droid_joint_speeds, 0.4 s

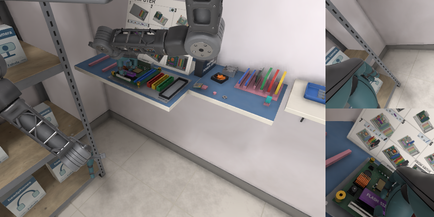R joints 27 14 -82 93 -9 -93 103, 384 4 911, 3 -2 -100, 91 -41 4, 9, tips 18 30 107, 18 62 108, 7 45 63, -10 44 55. L joints -9 7 -83 44 -48 -63 145, 75 111 632, -1 0 -100, -88 -48 1, 96, tips 15 12 123, 21 -106 124, 4 -106 125, -13 -107 122. Torso joints 577. Camera -371 -267 1364, 76 11 -64, 15 -99 0

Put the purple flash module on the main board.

[-0.03, -0.02, 0.01, -0.08, -0.01, 0.05, 0.05, 1.00, 0.000, 0.000, 0.000, 0.000, 0.000, 0.000, 0.000, 0.000, 0.000, 0.000, 0.000, 0.000, 0.00, 0.00, 0.00, 0.00, 0.00, 0.00, 0.00, 0.00, 0.000, 0.000, 0.000, 0.000, 0.000, 0.000, 0.000, 0.000, 0.000, 0.000, 0.000, 0.000, 0.000]
